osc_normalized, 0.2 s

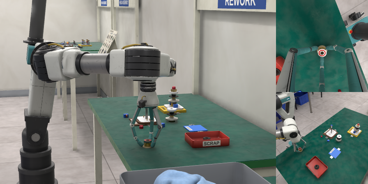R 414 -174 14, 0 0 -100, -48 88 0, 35, tips 0 -24 199, 20 12 199, -21 12 199. Camera -47 -1779 533, 25 95 -19, 97 -26 0

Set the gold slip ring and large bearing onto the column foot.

[0.000, 0.000, 0.006, 0.000, 0.000, 0.000, 0.69, 0.000, 0.014, 0.000, -0.009, -0.003, 0.002, 0.011, -0.006, 0.000]
